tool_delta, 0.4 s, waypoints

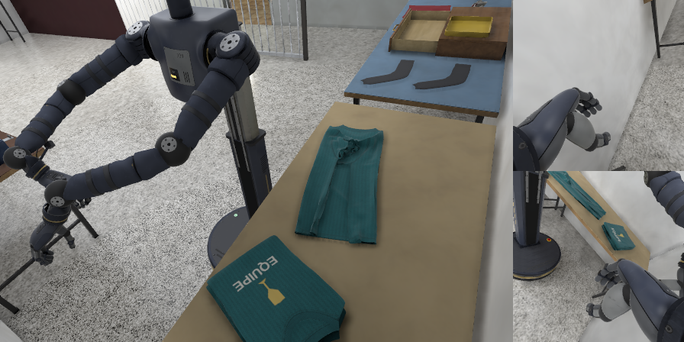R -723 715 768, 1 100 0, 97 -1 -23, 46, tips 15 16 125, 21 77 125, 4 77 125, -13 78 121, -28 80 109. L -695 717 559, 0 100 0, 91 0 41, 46, tips 15 -16 124, 21 -77 125, 4 -77 125, -12 -77 122, -28 -79 109. Base. Camera 942, -10 66 75, 99 15 0

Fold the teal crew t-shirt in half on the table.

R496499502500501500501t500500500i500500500m500500500r500500500l500500500 L497497502500500500500t500500500i500500500r500500500l500500500 B468500499
